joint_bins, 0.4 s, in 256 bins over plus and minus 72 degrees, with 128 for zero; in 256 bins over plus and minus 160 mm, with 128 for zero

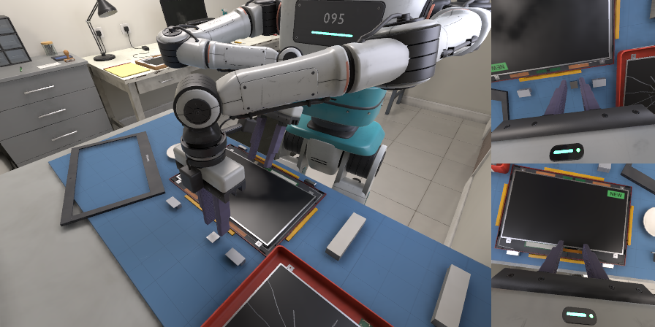R joints 81 22 -100 137 -127 100 -59, 337 -74 38, 42 -5 -91, -11 -99 0, 47. L joints 91 -8 -105 39 -78 82 -142, 576 -19 48, 0 0 -100, 12 99 0, 30. Torso joints 358. Base. Camera 793 226 443, -63 -48 -61, -59 80 -2

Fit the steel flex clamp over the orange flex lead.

127 128 127 127 127 128 129 78 127 127 128 126 128 127 127 61 128 128 128 128
